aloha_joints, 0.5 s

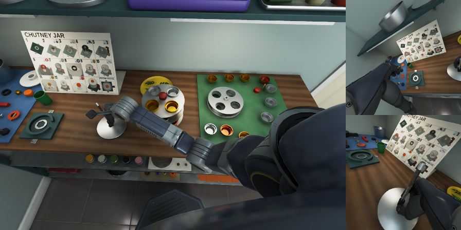R joints -16 29 -24 74 5 -58 43, 541 107 46, -3 37 -93, 100 9 1, 14, tips 15 27 125, 15 66 126, 6 45 65, -10 42 58, -22 40 53. L joints 69 88 -48 95 76 -97 19, 485 368 393, 0 0 -100, -100 0 0, 96, tips 15 12 123, 21 -106 124, 4 -106 125, -13 -107 122, -28 -104 102. Torso joints 648. Base. Head -22 57. Camera 98 -25 656, 50 -21 -84, -38 -92 0
[1.199, 1.528, -0.841, 1.650, 1.323, -1.699, 0.326, 1.00, 0.015, 0.012, 0.123, 0.021, -0.106, 0.124, 0.004, -0.106, 0.125, -0.013, -0.107, 0.122, -0.028, -0.104, 0.102, -0.271, 0.515, -0.425, 1.284, 0.096, -1.019, 0.749, 0.14, 0.015, 0.027, 0.125, 0.015, 0.066, 0.126, 0.006, 0.045, 0.065, -0.010, 0.042, 0.058, -0.022, 0.040, 0.053, 0.648, 0.000, 0.000, 0.000, -0.392, 0.996]

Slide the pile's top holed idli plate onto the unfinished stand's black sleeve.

[1.199, 1.528, -0.841, 1.651, 1.324, -1.699, 0.326, 1.00, 0.015, 0.012, 0.123, 0.021, -0.106, 0.124, 0.004, -0.106, 0.125, -0.013, -0.107, 0.122, -0.028, -0.104, 0.102, -0.251, 0.549, -0.409, 1.392, 0.123, -1.157, 0.723, 0.19, 0.015, 0.024, 0.125, 0.015, 0.070, 0.126, 0.006, 0.044, 0.072, -0.010, 0.041, 0.063, -0.021, 0.040, 0.058, 0.648, 0.000, 0.000, 0.000, -0.392, 0.996]
